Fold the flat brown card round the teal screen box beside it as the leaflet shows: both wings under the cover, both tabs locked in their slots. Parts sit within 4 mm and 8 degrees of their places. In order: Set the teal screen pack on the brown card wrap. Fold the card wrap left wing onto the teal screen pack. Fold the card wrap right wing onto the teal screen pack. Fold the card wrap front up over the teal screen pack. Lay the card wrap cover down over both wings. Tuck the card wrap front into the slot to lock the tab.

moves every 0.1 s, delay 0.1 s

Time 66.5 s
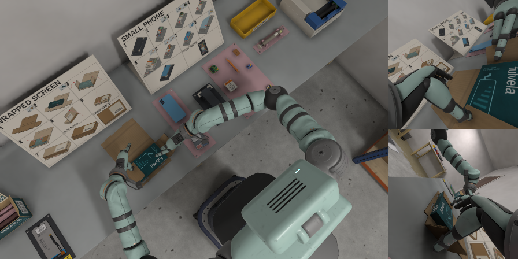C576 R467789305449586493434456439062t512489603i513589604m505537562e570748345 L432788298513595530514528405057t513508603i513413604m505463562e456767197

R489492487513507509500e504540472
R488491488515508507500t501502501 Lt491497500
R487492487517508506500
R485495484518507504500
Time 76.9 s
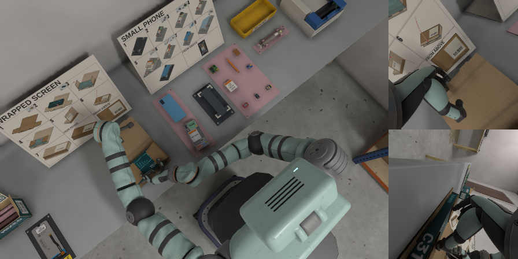C576 R451792286440552561427496432052t510493603i513580606m505537562e559774308 L419783318521595476564468430032t513490591i512426592m505463562e453740244

Ri508499500 L508486489497500497500i502514498
L506491491497500497500i502513498
Li501511499
Ri508498501
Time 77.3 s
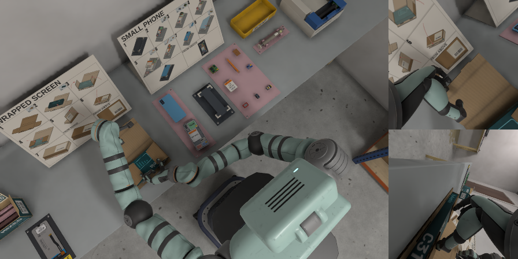C576 R451792286440552561427496432052t510494603i513580605m505537562e559774308 L422776315524593474563464431028t513490591i514435589m505463562e452740242

Li500504502
Ri508497501 Li499501503
L501501499501500500500t500501500i499499503
R500506502 L497498501504500503500t500506505i499492510
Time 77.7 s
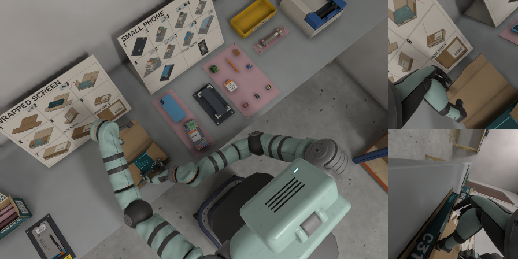C576 R451792286440552561427496432052t510494603i513580606m505537562e559774308 L422776315524593473563464431027t513490591i514438590m505463562e452740242

Ri508496501 L489500503506500506500t500510510i499489514
R500505501 L479510503506500506500i500488510
R500504501 L473523500504500503500i500491503
Ri507495501 L472533495500500499500
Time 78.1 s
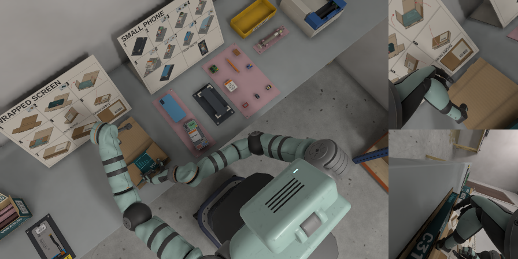C576 R451792286440552561427496432052t510494603i514580606m505537562e559774308 L417778316518596480565473429041t513498599i513426603m505463562e451741240

L476535491496500497500
Ri506494502 L486527486494500495500
Ri505494502 L497516484493500494500
L506500485494500495500
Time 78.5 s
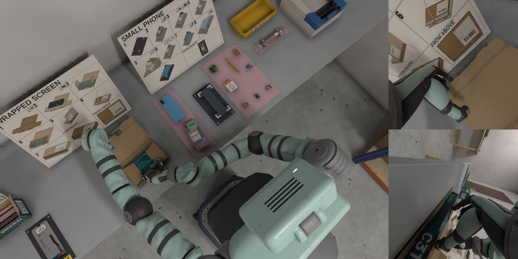C576 R451792286440552561427496432052t511494603i515580606m505537562e559774308 L407792312523594476564467431045t513500601i513422602m505463562e453737245

L509484487495500496500
Ri505495501 L508475489496500497500
Ri505496501 L508469491498500498500
Ri504497500 L511465489499500498500
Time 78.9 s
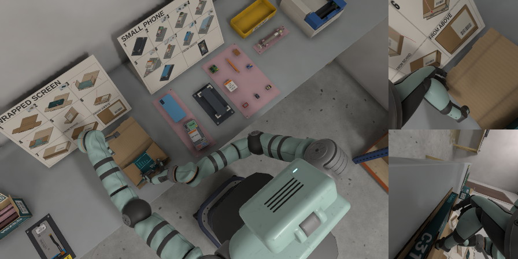C576 R451792286440552561427496431052t511494603i514579607m505537562e559774308 L410787306528591469561458433045t513500601i513420602m505463563e451738243

L513464485499500499500
Ri504498500 L518465480500500501500e491509477
L523467475502500501500i500502500
L526472470505499500500
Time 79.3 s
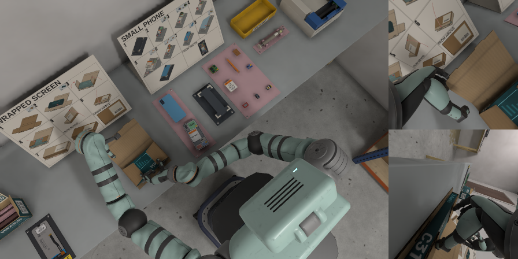C576 R451792286440552561427497431052t511494603i514579606m505537562e559774308 L416772300528591469562458433045t513500601i513420602m505463563e447742234

Ri504497501 L529479466507498499500
L530487464509498497500i500503500
L530496464510499494500i500504500
Ri504497501 L528507466510500492500e507524457
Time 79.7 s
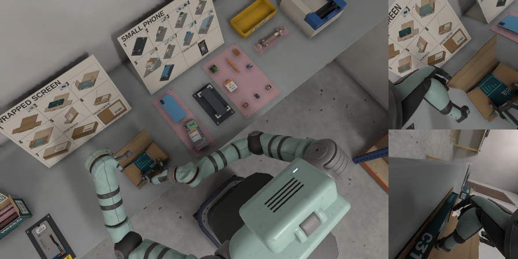C576 R451792286440552561427497431052t511494603i514580606m505537562e559774308 L430763284529594482563467430045t513500601i513420602m505463563e444750209

L524516472510502490500e517531465
Ri503497501 L519525481509503488500e524533475
L514530488508503487500e527532483
L509529491507502487500e526528488
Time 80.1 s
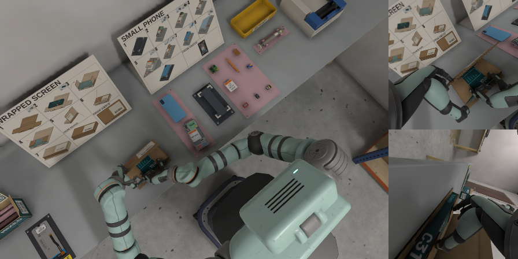C576 R451792286440552561427497431052t511494603i513579606m505537562e559773308 L439769274540591494557470424044t513500601i513423602m505463563e451761199

L506524492506501489500e522522491
L506516493505499491500
L506510494503498494500i500499500
L504504497501499497500
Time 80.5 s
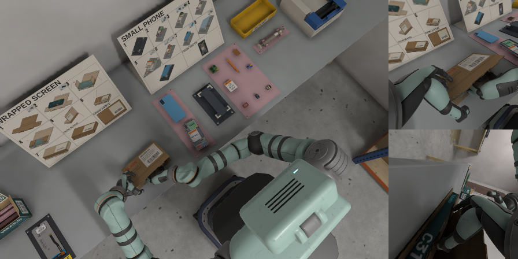C576 R451792286440552561427497431052t510494603i513579606m505537562e558774308 L443779271554584503551469420044t513500601i513423602m505463563e461771194

Ri504498500
hold
hold
R501500501i504498501 L501500500
